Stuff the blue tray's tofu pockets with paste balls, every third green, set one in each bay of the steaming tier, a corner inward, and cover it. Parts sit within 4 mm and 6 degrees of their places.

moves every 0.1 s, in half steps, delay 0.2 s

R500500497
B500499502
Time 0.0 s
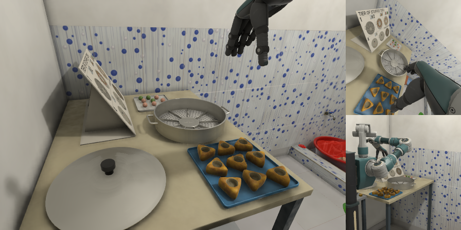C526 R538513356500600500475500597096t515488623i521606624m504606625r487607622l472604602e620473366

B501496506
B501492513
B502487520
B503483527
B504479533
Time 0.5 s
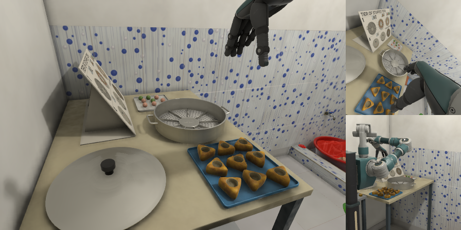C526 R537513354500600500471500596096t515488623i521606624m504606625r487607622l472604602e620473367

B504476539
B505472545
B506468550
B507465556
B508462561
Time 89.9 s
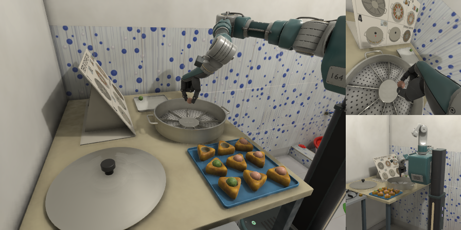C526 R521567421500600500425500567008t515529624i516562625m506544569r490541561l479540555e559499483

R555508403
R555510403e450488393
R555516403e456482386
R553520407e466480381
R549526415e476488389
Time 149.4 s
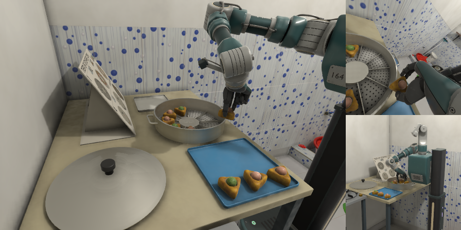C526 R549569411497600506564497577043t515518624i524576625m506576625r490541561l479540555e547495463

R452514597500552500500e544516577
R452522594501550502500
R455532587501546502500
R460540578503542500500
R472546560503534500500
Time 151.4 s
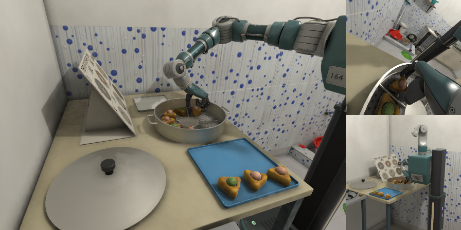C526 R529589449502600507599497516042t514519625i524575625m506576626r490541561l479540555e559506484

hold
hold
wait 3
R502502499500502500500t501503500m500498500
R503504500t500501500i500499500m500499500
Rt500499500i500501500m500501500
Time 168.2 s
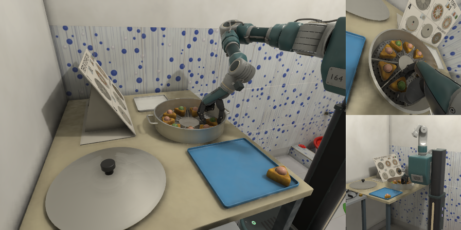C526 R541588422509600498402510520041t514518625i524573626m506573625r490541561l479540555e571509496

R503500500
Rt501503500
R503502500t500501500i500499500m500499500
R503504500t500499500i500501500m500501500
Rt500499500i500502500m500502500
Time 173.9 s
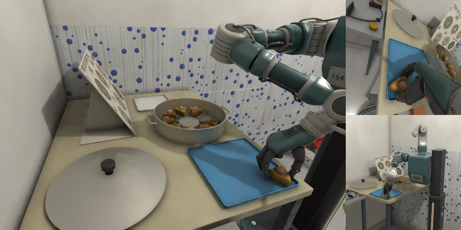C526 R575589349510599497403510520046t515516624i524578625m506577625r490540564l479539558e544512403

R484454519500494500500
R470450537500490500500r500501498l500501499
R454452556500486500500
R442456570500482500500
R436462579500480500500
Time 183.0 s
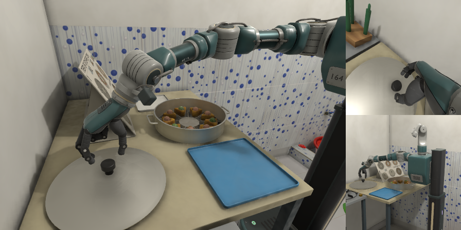C526 R461575345500600500408500462054t515512624i524582625m506581625r490540566l479539560e541513414

R504514499
R504504499
hold
hold
hold
hold
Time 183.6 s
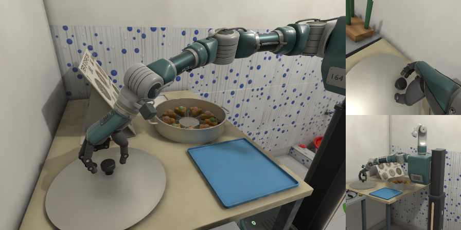C526 R461580345500600500408500462054t515512624i524582625m506581625r490540566l479539560e541515413

Rt500506500i500494500m500495500
Rt500511500i500489500m500489500
Rt500512500i500488500m500488500
Rt500511500i500489500m500489500
Rt500503500i499498500m500499500
Rt501509498i499496499m500497499r500500498l500500498
Rt502518494i498492497m500492496r500500497
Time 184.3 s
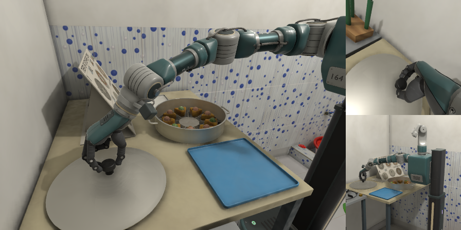C526 R461580345500600500408500462030t515524625i524569626m506569626r490540566l479539560e541515413

Rt502523493i499489497m500489496l501500497
R503494500t502521493r500500497
R504484499t502523493i499487497m499487496r500500497l501500498
R506470501l500500498
R511458505r499500497l500500498
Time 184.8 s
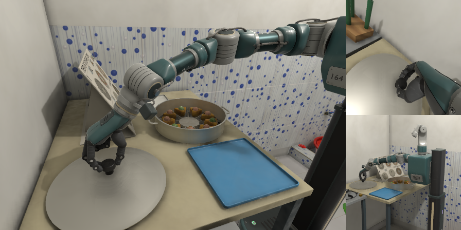C526 R461579345500600500408500462027t515527624i524569625m506569625r491540562l479539556e541515413

R518448514
R531442522m500489496r500500497l500501498
R544440533
R556442543
R569446554t502524492r500501499l500501498
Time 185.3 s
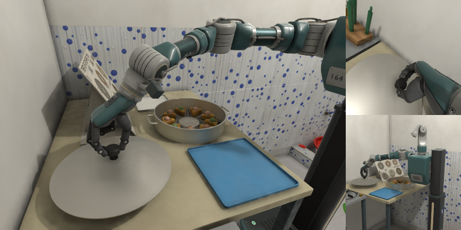C526 R466567349500600500408500462027t515526624i524568625m506568625r490540558l479540553e539505425

R579452564
R582458572
R583462576r499501499l500501499
R580466580
R578472584
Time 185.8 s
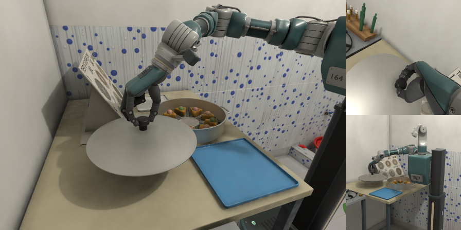C526 R485555367499600500408499462027t515526624i524568625m506568625r490541557l478541551e543496452

R574478587r500502499
R571482591
R567486595e561506601
R560490600e569512598
R556494600e577524595
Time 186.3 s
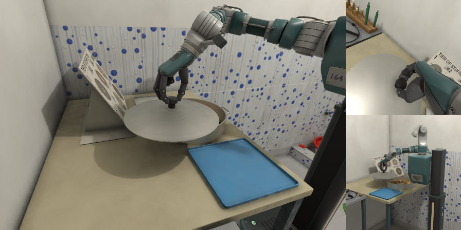C526 R504550390499600500407499462027t515526624i524568625m506568625r490543556l478542551e556496479

R553502603e585530589
R546508600
R541516594
R533522580
R528530562
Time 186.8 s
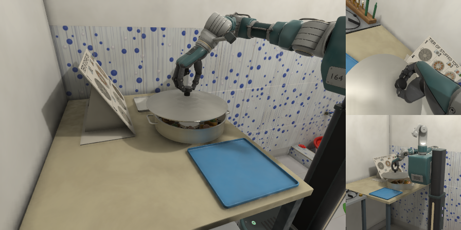C526 R516551417499600500407499462027t515526624i524568625m506568625r490543556l478542551e578504501

R518532539
R510530520
R505520506
hold
R504500499
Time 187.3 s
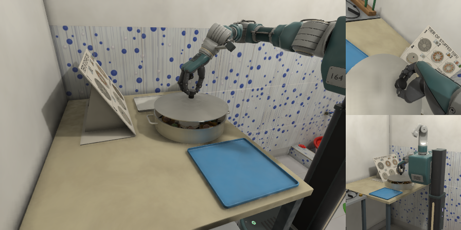C526 R520559427500600500408500462027t515526624i524568625m506568625r490543556l478542551e588508507

hold
hold
R500514497
R500528497500500503500
R502530499
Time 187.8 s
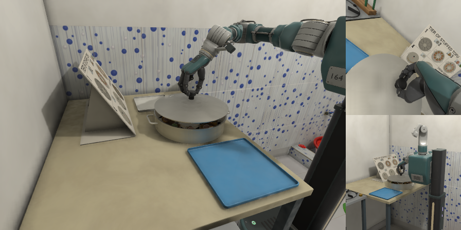C526 R520560427500600500408500462027t515526624i524568625m506568625r490543556l478542551e588509507

R503522500
R502510499501500502500
hold
hold
Ri497487496
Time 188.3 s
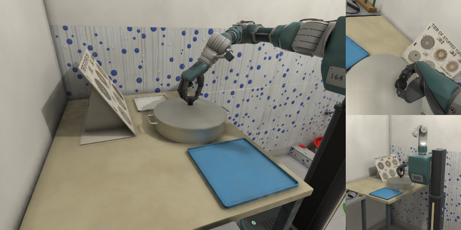C526 R520565427498600501408499462027t515526624i524568625m506568625r490543556l478542551e588509506

hold
R503500498t501513497i499493498m500494498
Rt500501500i501499500m500499500
Rt500499500i501501500m500501500
Rt500499500i500502500m500501500
Rt500499500i500502500m500502500
Rt500498500i500503500m500503500
Rt500491500i500507500m500509500r500499502l500499501
Rt500490500i500508500m500510500r500498506l501498505
Rt500492500i499507500m501506500r500499505l500498504
Ri499503500r500499503l501498506
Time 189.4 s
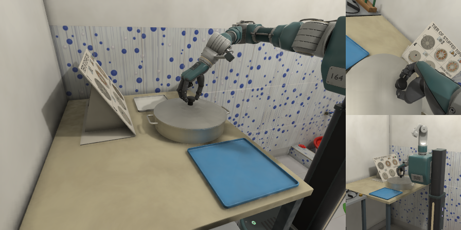C526 R520566427498600501408499462040t515520624i525574625m506575625r490542557l478542551e587509506

Rr500498504
Rl501499504
R502492499
R503478500r500500502
R503458500
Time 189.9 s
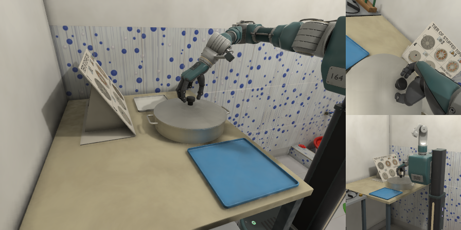C526 R520566427498600501408499462050t515514624i524579625m507579625r490539564l479539559e588509506

R503436498r500501501
R503416498r500501501
R503402498
R502402499
R502420499
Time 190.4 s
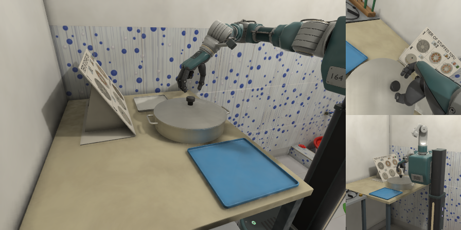C526 R520550427498600500408498462050t515514624i524579625m507579625r490540566l479539559e588508506

R503446498
R503474498
hold
hold
hold
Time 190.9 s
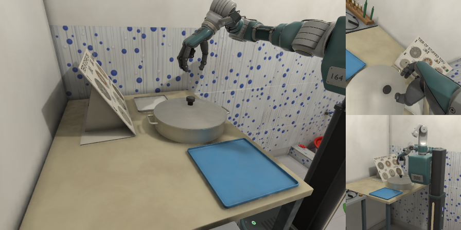C526 R520536427498600501408499462050t515514624i524579625m507579625r490540566l479539559e586506505

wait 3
R500500497
hold
hold
R504498499
hold
hold
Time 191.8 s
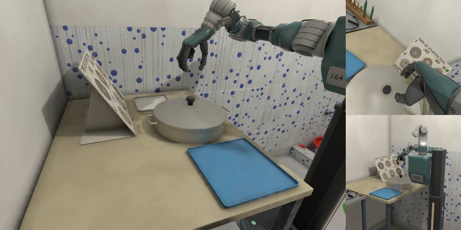C526 R520536427498600501408499462050t515514624i524579625m507579625r490540566l479539559e586506505

hold
hold
hold
hold
hold
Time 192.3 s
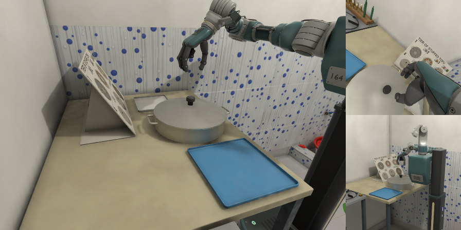C526 R520536427498600501408499462050t515514624i524579625m507579625r490540566l479539559e586506505

hold
hold
hold
hold
hold
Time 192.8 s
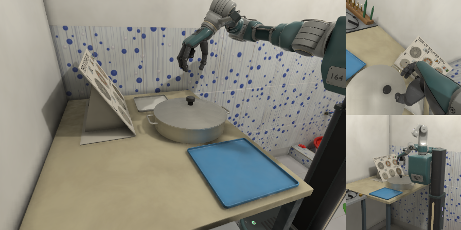C526 R520536427498600501408499462050t515514624i524579625m507579625r490540566l479539559e586506505

done
